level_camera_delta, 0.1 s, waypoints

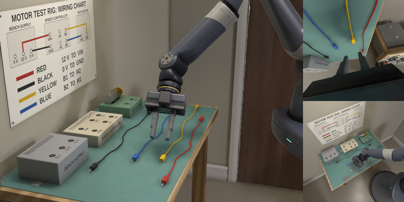R 22 451 1036, -19 72 -67, 97 5 -22, 31. Base. Camera 524, 0 32 95, 100 1 0

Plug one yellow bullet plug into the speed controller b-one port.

R497526497496511496500 B500500500
